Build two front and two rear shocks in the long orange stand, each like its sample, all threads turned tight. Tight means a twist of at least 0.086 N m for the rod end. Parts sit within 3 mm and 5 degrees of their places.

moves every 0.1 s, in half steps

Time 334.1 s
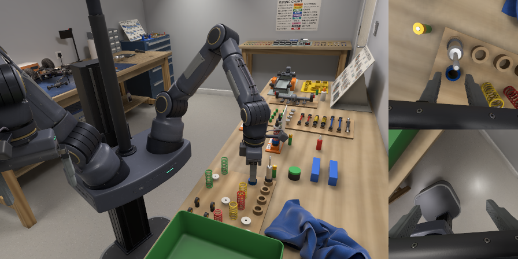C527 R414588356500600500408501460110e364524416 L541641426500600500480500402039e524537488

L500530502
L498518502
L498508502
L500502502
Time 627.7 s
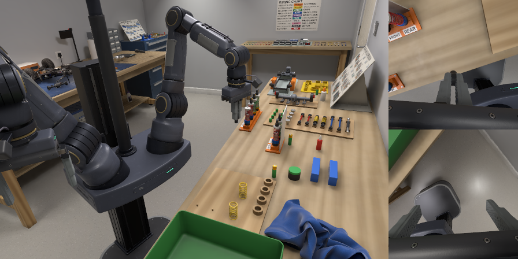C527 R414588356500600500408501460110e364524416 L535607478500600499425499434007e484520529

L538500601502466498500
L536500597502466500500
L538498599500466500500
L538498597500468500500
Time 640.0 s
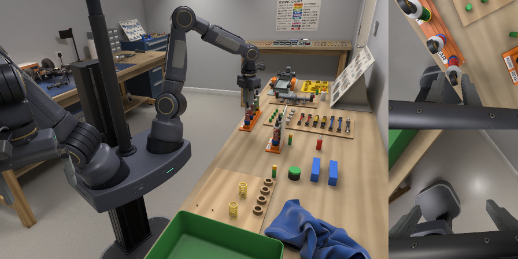C527 R414588356500600500408500460110e364525416 L556616532499600500557500418027e488520525

L500500500500404500500
L498498502500440500500
L498498502500478500500
hold
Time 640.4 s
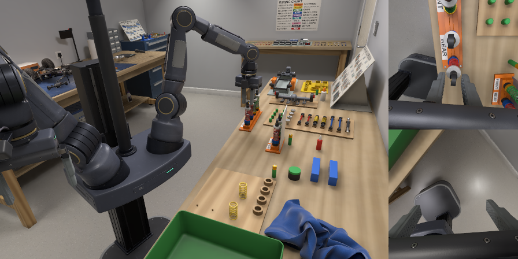C527 R414588356500600500408500460110e364525416 L556616532499600500583500444027e488520525

L498500500500500500473
hold
hold
hold
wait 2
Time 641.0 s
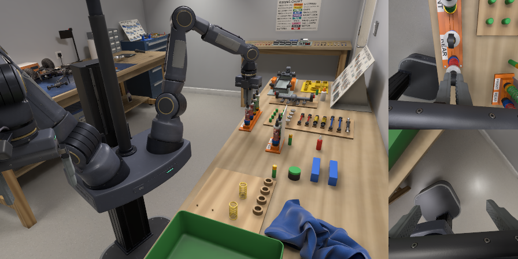C527 R414588356500600500408500460110e364525416 L556616532499600500583500444007e488520525

L500498500500508500500
L500500500500544500500
L500500500500582498500
L498500502498598498500
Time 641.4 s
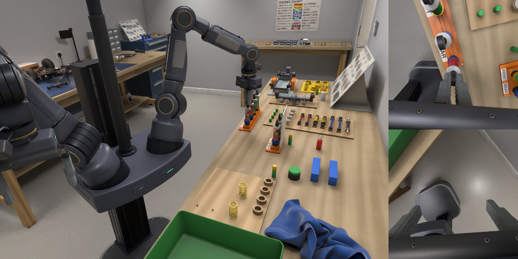C527 R414588356500600500408500460110e364524416 L556616532499600500561500421007e488520525

L498500502498604500500
L500500500500604500500
L500500500500604500500
L498500500500602500500
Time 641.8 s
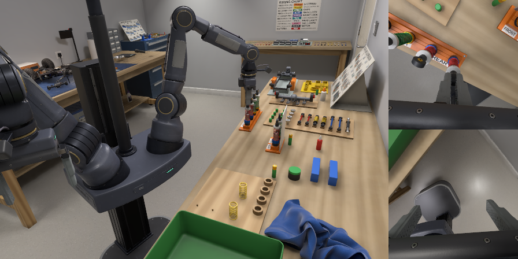C527 R414588356500600500408500460110e364525416 L556616532499600500487500401007e488520525

L498500500500604500500
L498500500500604500500
L498500502500602500500
L498500502500602500500
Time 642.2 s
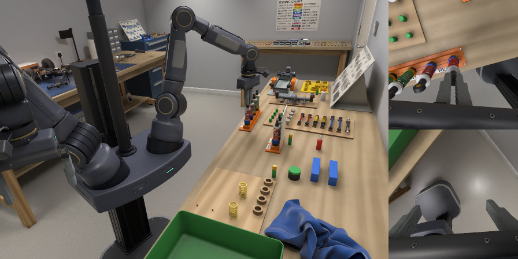C527 R414588356500600500408500460110e364525416 L556616532500600500420500440007e487520526

L500500500500602500500
L500500500500604500500
L498500502500604500500
L498500502500602500500
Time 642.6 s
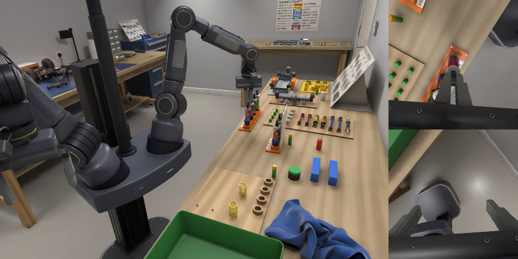C527 R414588356500600500408500460110e364525416 L556616532500600500401500514007e487520526

L498500502500596500500
L498500500500560500500
hold
hold
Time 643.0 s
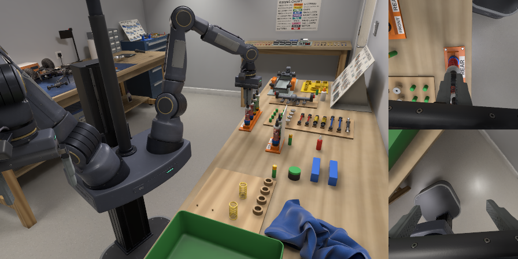C527 R414588356500600500408500460110e364525416 L556616532501600500417501556007e487520526

hold
L500500502500500500520
hold
hold
hold
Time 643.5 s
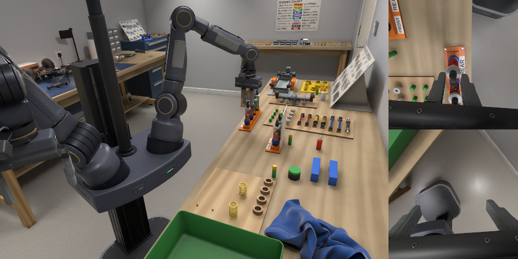C527 R414588356500600500408500460110e364525416 L556616532500600500417500556027e487520526

hold
hold
L498498500500478500500
L498498500500436500500
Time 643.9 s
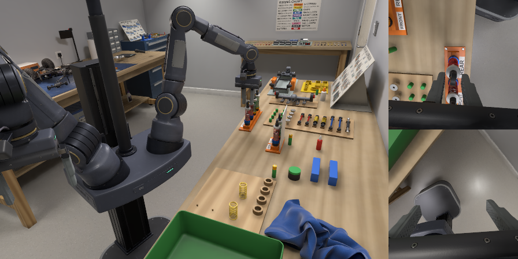C527 R414588356500600500408500460110e364525416 L556616532500600500410500544027e487520526

L498500500500406500500
L500500500500398500500
L500500502500398500500
L498498502500396500500
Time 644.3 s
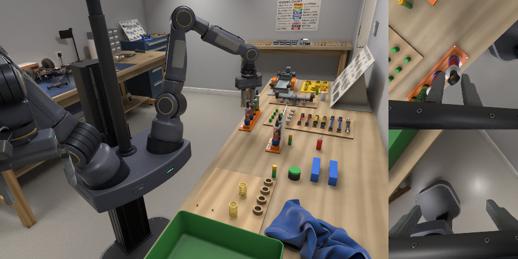C527 R414588356500600500408500460110e364525416 L556616532500600500405500469027e487520526

L498498500500396500500
L498500500500398500500
L500500500500396500500
L500498500500398500500
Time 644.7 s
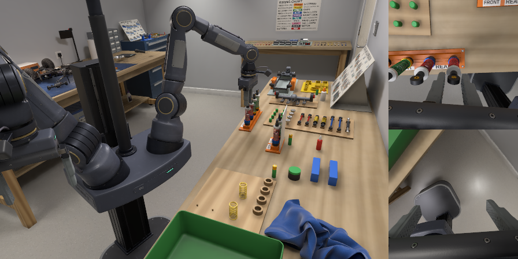C527 R414588356500600500408500460110e364525416 L556616532500600501454501411027e487520526

L498498500500396500500
L498500502500394500500
L498500502500396500500
L500498500500398500500
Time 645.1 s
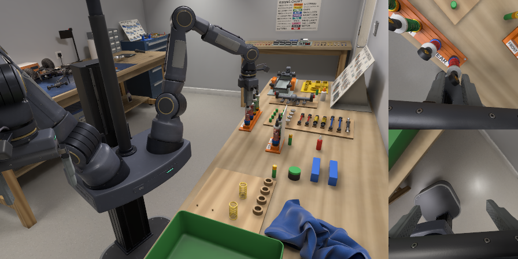C527 R414588356500600500408500460110e364525416 L556616532499600501531501405027e488520525

L500498500500400500500
L498500500500398500500
L498500500500420500500
L500500500500462500500
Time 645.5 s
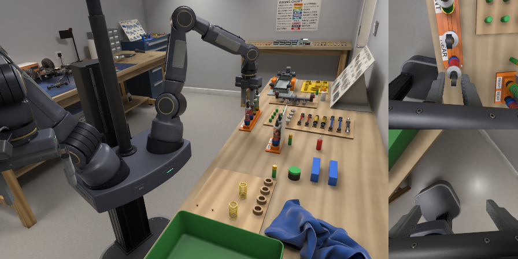C527 R414588356500600500408500460110e364525416 L556616532499600500582501442027e488520525

hold
hold
L498498500500500500473
hold
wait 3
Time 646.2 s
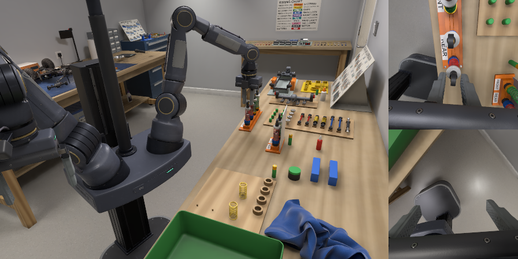C527 R414588356500600500408500460110e364525416 L556616532499600500583501444017e488520525

hold
hold
hold
L498500502500524500500
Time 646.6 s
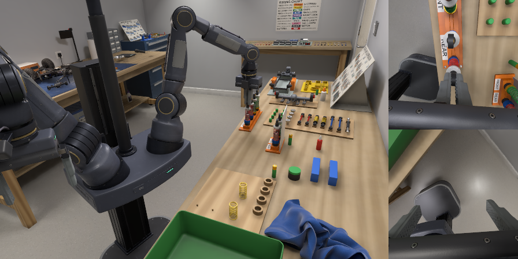C527 R414588356500600500408500460110e364525416 L556616532499600500581501442007e488520525

L498500502500566500500
L498500500500594500500
L500500500500600500500
L500500500498600500500
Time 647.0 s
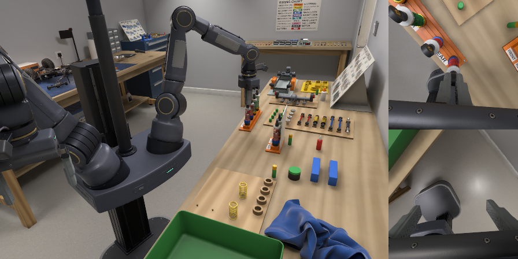C527 R414588356500600500408500460110e364525416 L556616532499600500525501403007e488520525

L498500502498604500500
L498500502500602500500
L498500500500604500500
L498500500500604500500
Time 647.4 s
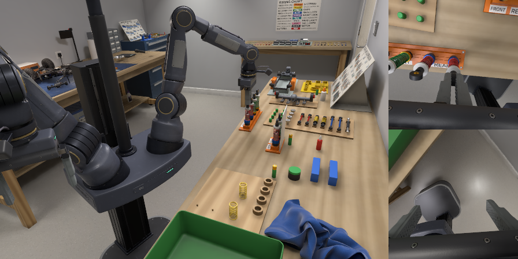C527 R414588356500600500408500460110e364525416 L556616532500600500450500414007e487520526

L498500502500602500500
L498500502500604500500
L500500502500602500500
L500500500500604500500
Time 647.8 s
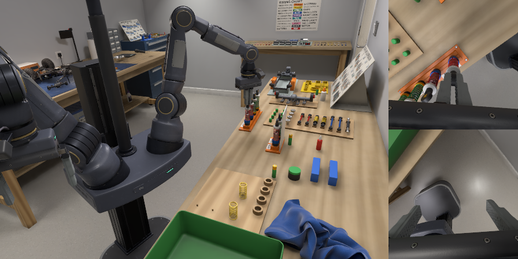C527 R414588356500600500408500460110e364525416 L556616532500600500403500475007e487520526

L498500500502604500500
L498500500502602500500
L498500502500604500500
L500500502500582500500
